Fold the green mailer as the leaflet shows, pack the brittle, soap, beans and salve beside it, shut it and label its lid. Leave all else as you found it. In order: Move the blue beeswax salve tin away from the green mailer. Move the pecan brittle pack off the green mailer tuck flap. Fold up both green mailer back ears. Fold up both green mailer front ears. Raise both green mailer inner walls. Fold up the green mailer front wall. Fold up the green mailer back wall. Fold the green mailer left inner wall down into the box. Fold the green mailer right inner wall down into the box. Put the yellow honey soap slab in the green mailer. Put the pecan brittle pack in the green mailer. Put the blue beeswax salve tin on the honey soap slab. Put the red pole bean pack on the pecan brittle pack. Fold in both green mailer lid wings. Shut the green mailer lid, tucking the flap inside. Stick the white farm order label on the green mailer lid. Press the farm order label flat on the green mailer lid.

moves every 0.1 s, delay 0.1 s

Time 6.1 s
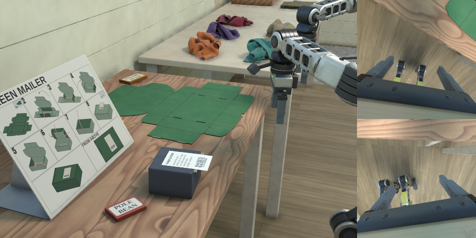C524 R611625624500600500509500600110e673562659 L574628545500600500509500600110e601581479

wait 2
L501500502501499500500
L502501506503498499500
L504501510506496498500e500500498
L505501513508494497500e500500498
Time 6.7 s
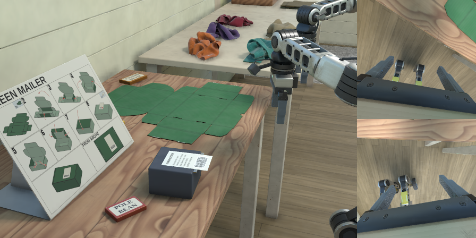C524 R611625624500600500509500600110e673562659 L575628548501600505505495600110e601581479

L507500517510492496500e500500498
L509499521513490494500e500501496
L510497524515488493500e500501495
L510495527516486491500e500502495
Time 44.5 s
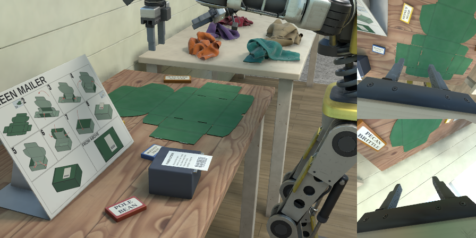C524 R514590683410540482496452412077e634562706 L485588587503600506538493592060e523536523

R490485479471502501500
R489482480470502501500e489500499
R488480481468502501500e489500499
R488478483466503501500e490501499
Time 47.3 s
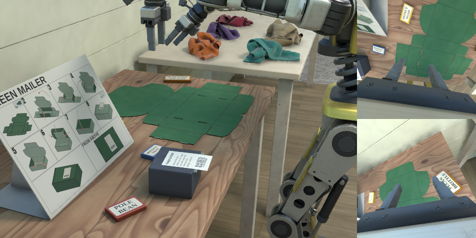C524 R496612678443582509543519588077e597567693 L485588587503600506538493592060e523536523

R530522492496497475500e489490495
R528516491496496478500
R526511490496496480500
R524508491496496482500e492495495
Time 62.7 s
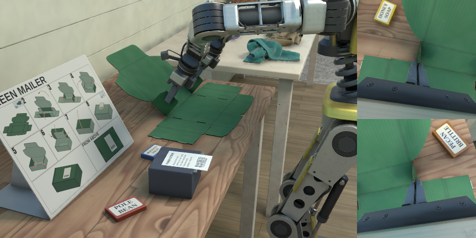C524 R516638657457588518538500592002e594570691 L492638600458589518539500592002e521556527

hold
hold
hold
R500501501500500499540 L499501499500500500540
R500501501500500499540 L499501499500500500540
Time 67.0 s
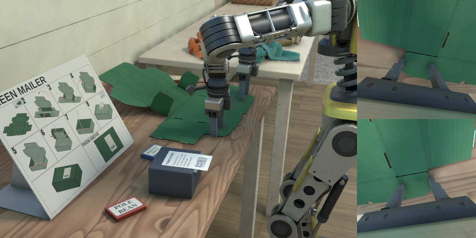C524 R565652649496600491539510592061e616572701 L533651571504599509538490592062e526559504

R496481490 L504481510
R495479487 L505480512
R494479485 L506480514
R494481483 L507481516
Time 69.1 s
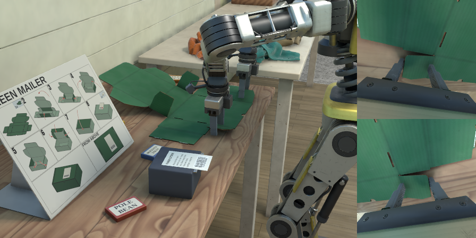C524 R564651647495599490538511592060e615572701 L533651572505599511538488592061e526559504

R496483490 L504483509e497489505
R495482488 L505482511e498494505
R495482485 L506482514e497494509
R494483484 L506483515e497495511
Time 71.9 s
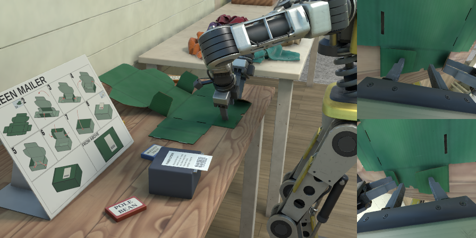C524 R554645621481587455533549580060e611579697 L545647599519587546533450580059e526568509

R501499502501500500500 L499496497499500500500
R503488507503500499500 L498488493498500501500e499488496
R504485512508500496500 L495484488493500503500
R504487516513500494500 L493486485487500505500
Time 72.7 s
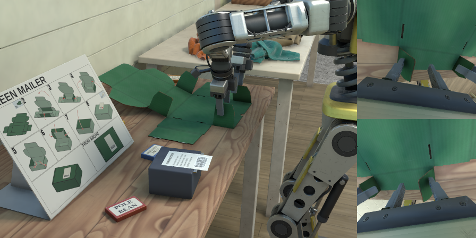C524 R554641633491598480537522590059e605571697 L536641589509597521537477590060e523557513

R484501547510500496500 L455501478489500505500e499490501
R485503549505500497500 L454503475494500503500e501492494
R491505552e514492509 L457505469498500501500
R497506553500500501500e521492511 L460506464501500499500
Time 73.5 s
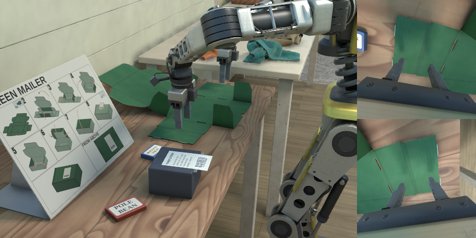C524 R548645675495599490538511592059e616567702 L502645564504599510538489592060e527556500

R500502515 L490502489
R500501505
R500500500
hold
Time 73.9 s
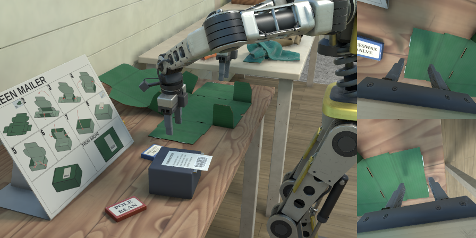C524 R548646681495599489538512592059e617567703 L498646560504599511538488592060e528556499

R500501500 L500501500
R498508501 L498508501
R497515501 L497515501
R497517501 L498518501
R499515500 L499515501
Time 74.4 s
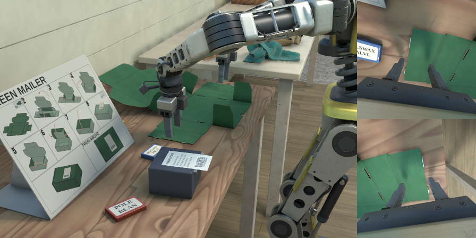C524 R547650681495599489538512592059e616569702 L497650560504599511538488592060e527559501

R499509498 L501509502
R498504496 L502503504
R498501495 L503501506
R497501494 L503501507
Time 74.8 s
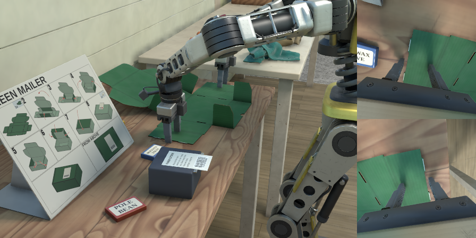C524 R547653681495599490538512592060e614570701 L498653561504599511538489592060e527560502

R497500493 L503501507
R497500494 L503500506
R498496494 L503496506
R498491494 L503492507
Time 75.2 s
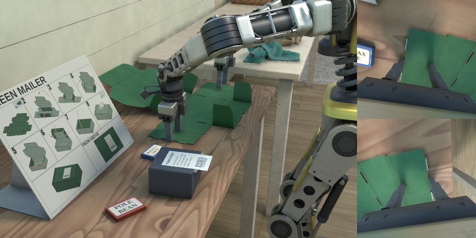C524 R546653679495599490538511592061e614570701 L498653562504599510538490592061e526560503

R497487493 L502487508
R496484491e498490502 L503484509
R495482489e497491501 L504482510e498490500
R495482487 L505481512
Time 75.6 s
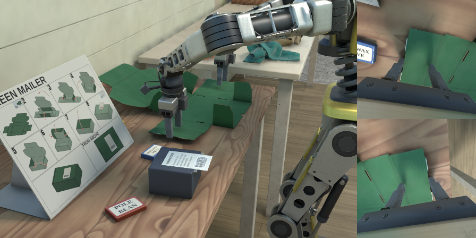C524 R546647679495600491538510592061e614567702 L499648563504600509538490592062e526557502

R494482484 L506482515
R493482482 L508482517
R493485481 L508485518
R494491484 L507491516
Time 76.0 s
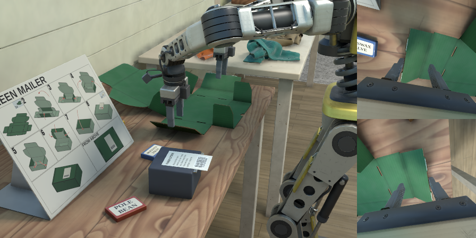C524 R544639674495600491538510592061e612565702 L500639567503600509538490592061e526553503

R498502495 L503501505
R503512506 L498512494
R506520513 L495521487
R506523514 L495523486
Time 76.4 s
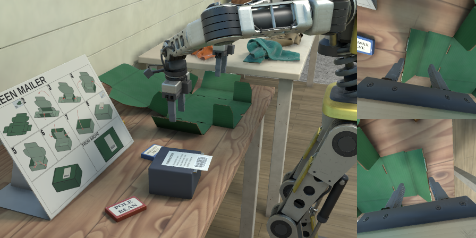C524 R545640675495599491538510592060e613566702 L500640566503599510538490592061e526555502

R506521513 L495520487
R505514512 L495514488
R503507509 L497507491
hold
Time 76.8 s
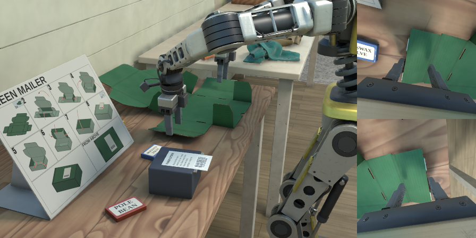C524 R547648680495599489538512592059e616568702 L498648561504599511538488592060e527558500

hold
hold
R500505498 L500504501
R499509497 L500509503
R499512496 L501513504e497503508
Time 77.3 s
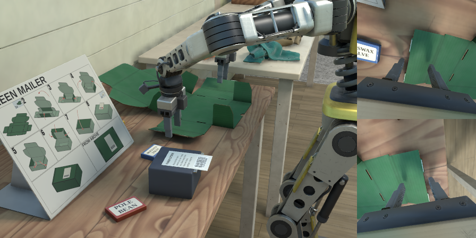C524 R547649680495599489538512592059e615569702 L498649561504599511538488592060e527559501

R498512495 L502512504
R498508495 L502508505
R497502494 L503502506
R497493492 L503493508
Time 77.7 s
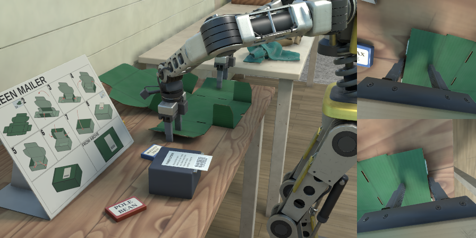C524 R546653678495599489538512592059e613571701 L498653563504599511538489592060e526560504

R496485491e496491501 L503485509
R495479487 L505479513
R493478483 L507477517
R492480480 L508479520
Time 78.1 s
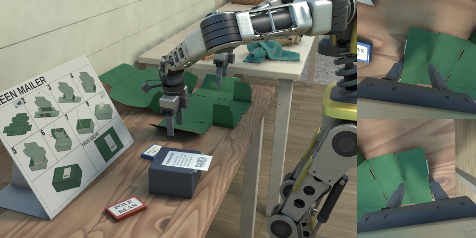C524 R545646675495599490538511592060e612567701 L500646566504599510538489592061e526557504

R491484478498500500500 L509484522502500499500
R492493479493500502500 L508493520506500497500
R493501482488500505500 L508501518512500495500
R494503485486500506500 L506503515514500494500
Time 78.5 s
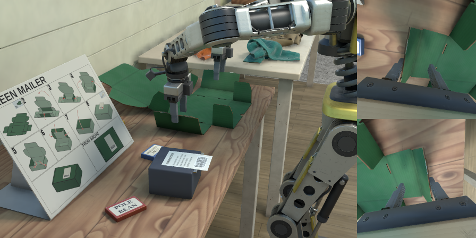C524 R541641667493598484538517591060e611567700 L503641574506599516538483591060e525557505

R494499486487499505500 L505498514513500495500
R495487487491500504500 L505487514509500497500e502499495
R494478486495500502500 L506478514505500498500e500491498
R493475483 L507475517e497489505
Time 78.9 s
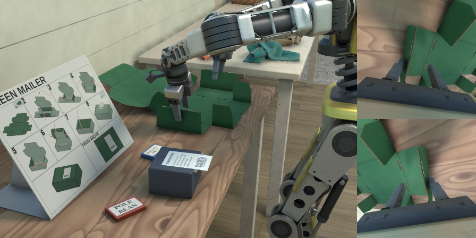C524 R539638662487594470536533587060e612568701 L505638580512594530536467587060e526557503

R492477479 L508478520e496492509
R491481476 L510482524e495492513
R490485474 L510485526e494494517
R489490473 L511490527e494494518
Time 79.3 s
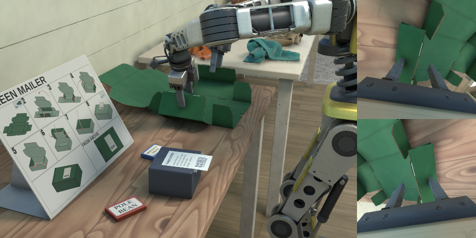C524 R536629653487594469536534587060e607565699 L509629588513594531536466587060e524553508

R489494472 L511494528
R488498472e480499489 L512498528
R488501472 L511501528
R489504475 L510504525
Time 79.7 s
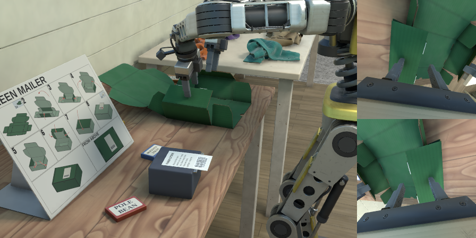C524 R531627641487594469536534587059e598565695 L514627600513594531536466587060e522552517

R492506481 L508506519
R498504496 L502503504
R505500512 L496500489
R511499526501500500500 L490499474499500500500
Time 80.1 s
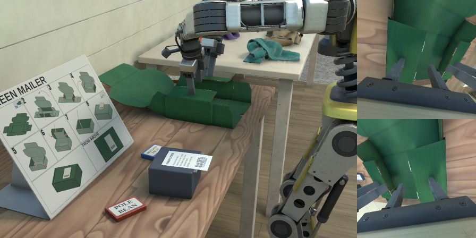C524 R529628636487594469536534587059e596566693 L516628605513594531536466587060e522553520

R514502534502500499500 L486502466498500501500
R515508537504500499500 L485508463496500501500
R515513537505500498500 L485514463495500502500e505499480
R515515537507500497500 L485515462493500503500
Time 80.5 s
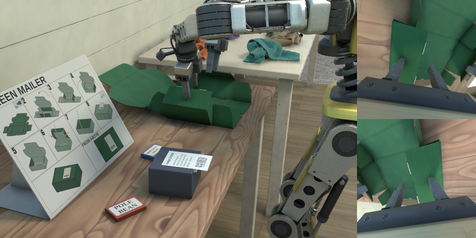C524 R534629649488595473536530588059e605565698 L511629592511595528536470588060e524553510

R515513537508500496500e513496507 L485512463492500503500
R513508531507500497500e511495506 L488507470493500502500
R509503523505500498500e507495504 L491503477494500502500
R505500512503500499500 L494501487
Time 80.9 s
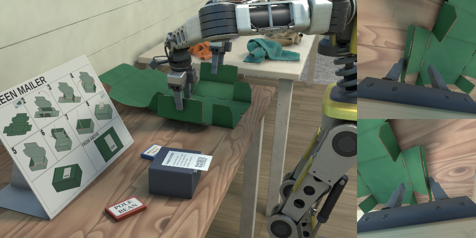C524 R540633663492598483537519591059e609564701 L505633578508598518537480591060e525552506

hold
hold
hold
R508498498502500501500 L499489499498500501500
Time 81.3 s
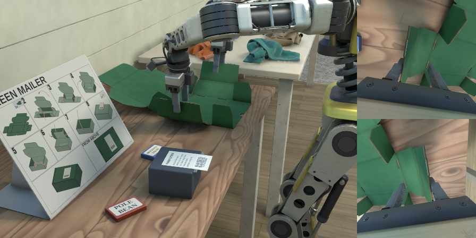C524 R541633665493599484538517591059e610563701 L504633576507598516538482591060e525552505

R518495494505501503500 L498477497495501502500
R530491490509501505500 L500467496493506504500
R537490485511501506500 L503463497492512504500
R541490481511501507500 L506467499492515504500e500478506
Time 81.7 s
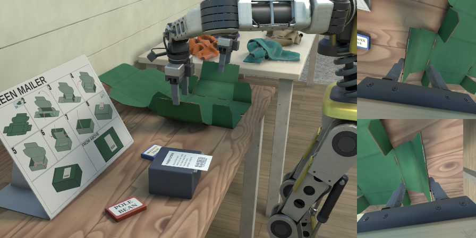C524 R550631662487599494538510592059e617561704 L504623575503600508543491590060e525545506

R539492477511501508500 L507475503494517503500
R527497469510501509500 L508486508496518502500
R512503461509501511500 L509493513498519500500
R499510461507500512500e462519483 L509498515499519500500
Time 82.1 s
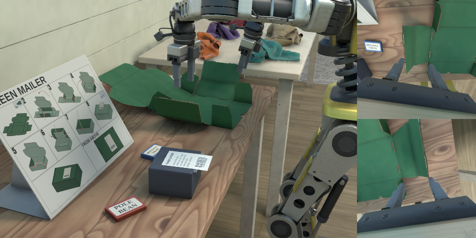C524 R563628650475596510538501592059e616564703 L507614577500600500565500576060e524541510

R492514468506500513500e464521481 L509500516500519499500
R494518481505500513500 L509500517501519499500
R499521492505500513500 L509500517501519499500
R502520498506500514500 L510500518500519500500
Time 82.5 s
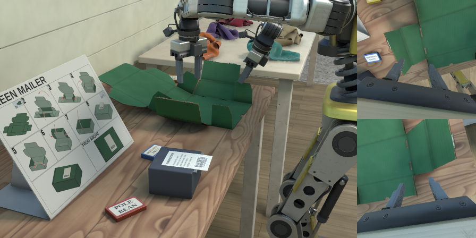C524 R561635639457589518539500592059e606574697 L511613584501600500584499555060e523541515

R501518498506500516500 L510501517500519500500
R501514497506500516500 L509500517500519500500e498497515
R501511497506500515500 L509500517500519499500
R501507497505500513500 L509499517500519499500
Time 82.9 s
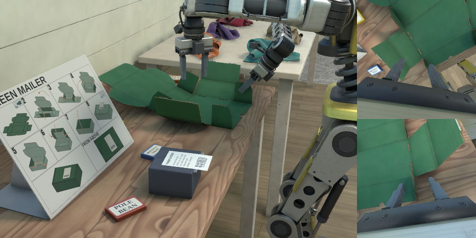C524 R562642638439575526539500592059e607583692 L515613591502600500596499529060e522541523

R500505498504499509500 L509500516500518499500
R500502499502499505500 L509500516501518500500
R500501500501500502500 L509500517501519500500
R500500500e496499499 L509500517500519500500
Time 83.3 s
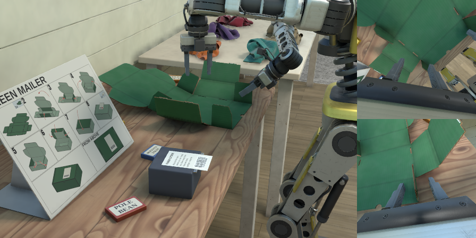C524 R562644637431566528538500592059e607587691 L519613598502600500600498502060e522542529

L509500517500519499500
L509500516500519499500
L509500516500518500500e501499516
L508500513500514500500e501499513
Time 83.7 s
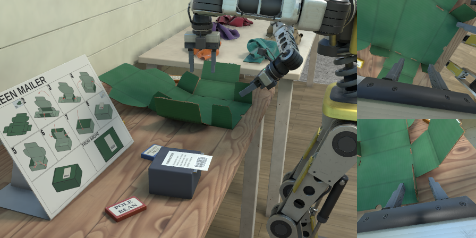C524 R562643637431566529538500592059e606586690 L523613605503600499596497474060e522543536

L505500509501510500500e501499509
L503500505501506499500
L501500502500502500500
hold
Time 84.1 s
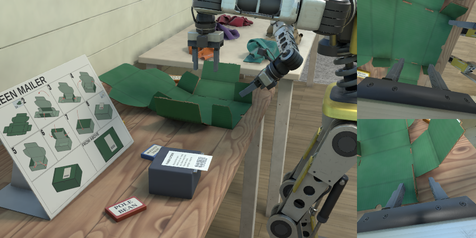C524 R562644637431566529538500592059e606587690 L525613609504600499592496461060e522542539

hold
R500500500500500500460 L500499500500500500540
R500500500500500500460 L500499500500500500540
R500500500500500500460 L500500500500500500540
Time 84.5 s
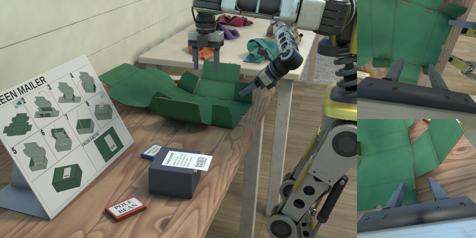C524 R562643637431566529538500592029e606587690 L525613609503600498592497461078e522542539

R500500500500500500480 L500500500500500500517
hold
hold
R500500499500500499500
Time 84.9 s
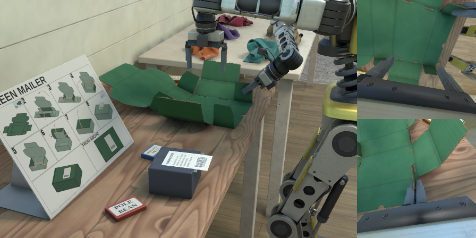C524 R562643637431566529539500592002e606587690 L525613609503600498592497461110e522542539

R500500497499501497500
R500499496497502494500
R498497498495502489500
R495496501494500485500
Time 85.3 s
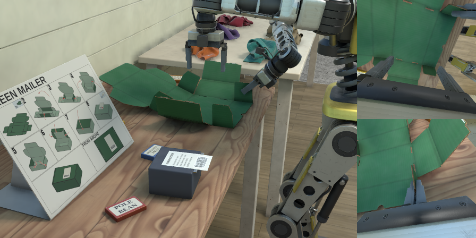C524 R562643636438573528541500591002e605585691 L525613609503600498592497461110e522542539

R493496503493500483500
R493495503492500483500e497478509
R493496504492500482500e496477508
R493497504492500481500
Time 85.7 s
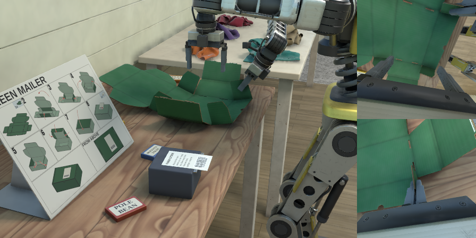C524 R559640638457588519540500592002e604577694 L525613609503600498592497461110e522542539

R492498504492501481500
R492498504492501482500
R492499504492501482500
R492500503492500482500
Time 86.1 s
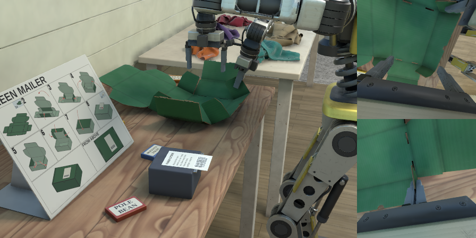C524 R555639639481598508540500591002e602571695 L525613609503600498592497461110e522542539

R492500503492500482500
R492500503493500482500
R492501503493500482500
R492503504493501482500
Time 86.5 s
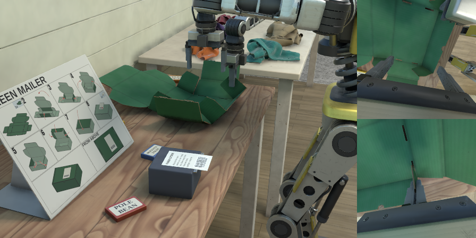C524 R551639641507600497540500592002e597570693 L525613609503600498592497461110e522542539

R492503504492501482500e484501488
R493503504492500482500
R492504503493500482500
R493505503493500482500 L500502500
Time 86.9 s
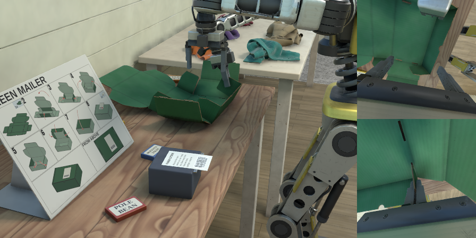C524 R548640643532594486540500592002e590572687 L525613609503600498592497461110e522542539

R493505504493500483500 L501509499
R493505504493500484500 L503519497
R494505503495500487500 L506532496500501500500
R495503502496501490500 L508542495
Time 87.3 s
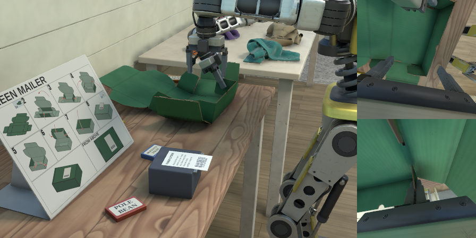C524 R545642644552582477540500592002e582575677 L526621608503600498592497461110e522546539

L507543496500501500500
L504539498500501500500e501519505
L500535500e501516506
Re499501500 L498533500e501517506
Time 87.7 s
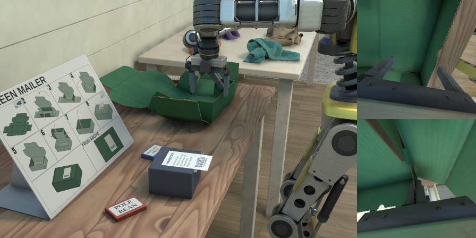C524 R544642644555580475541500591002e581576674 L528638607503600498591497460110e522555541

R500501500 L497530500e502518505
L497524502e503514506
L498522501e503514505
L498517501e502510504
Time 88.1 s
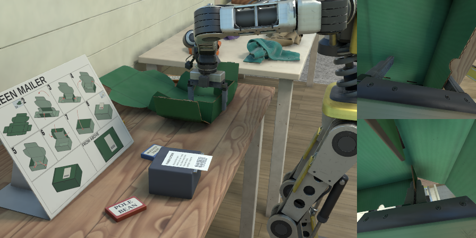C524 R544642644555580475541500591002e580576674 L527649607503600498591497460110e523562543

L499514501e502509503
L499511501e501505502
L500509500
L500512499
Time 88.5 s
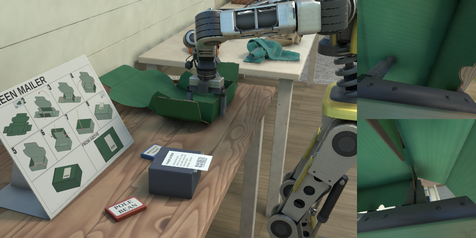C524 R544643644554581476541500591002e581576675 L526653607501600499592498460109e523564544

hold
hold
L501510498
hold
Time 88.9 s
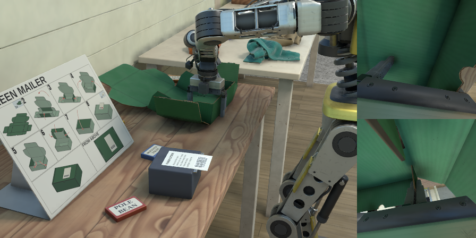C524 R544643644553581476541500591002e581576675 L526653608500600500592500460109e523564544

R499501500500500500500
hold
hold
hold
